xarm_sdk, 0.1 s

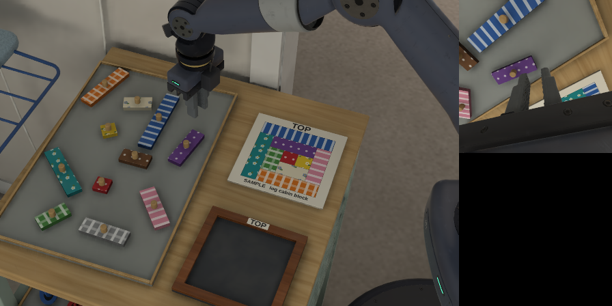R 572 -297 86, -1 0 -100, -62 -78 0, 20. Base. Camera 542 641 1060, -2 -64 -77, -100 2 1
arm.set_servo_cartesian([572.5, -296.5, 85.7, 179.7, 0.2, -38.5])
arm.set_gripper_position(152)
base.move(0.0, 0.0, 0.0)

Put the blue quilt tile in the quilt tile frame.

arm.set_servo_cartesian([617.1, -311.7, 69.7, 179.6, -0.5, -41.5])
